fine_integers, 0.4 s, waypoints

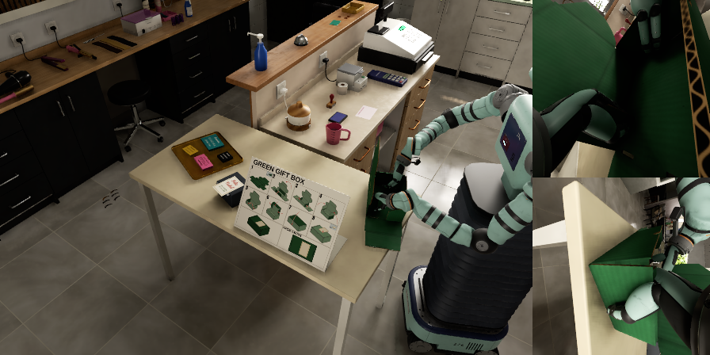R 449 -109 880, 55 -10 -83, 8 99 -6, 13, tips 13 24 104, 17 49 104, 4 51 104. L 503 49 877, 26 -7 -96, -63 74 -23, 0, tips 10 -35 102, 18 -44 105, 4 -44 104. Base. Camera 727 1325 2113, 14 -74 -65, -99 -16 -2
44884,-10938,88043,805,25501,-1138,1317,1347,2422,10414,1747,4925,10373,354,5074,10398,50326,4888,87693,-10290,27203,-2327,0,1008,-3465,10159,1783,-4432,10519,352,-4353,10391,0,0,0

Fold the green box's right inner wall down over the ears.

45466,-10921,87652,788,25542,-1140,0,1307,3338,10198,1745,4932,10372,356,5082,10396,50892,4979,87314,-10334,27283,-2315,0,1608,-5386,9313,1659,-2764,9651,388,-3756,10094,0,12,3
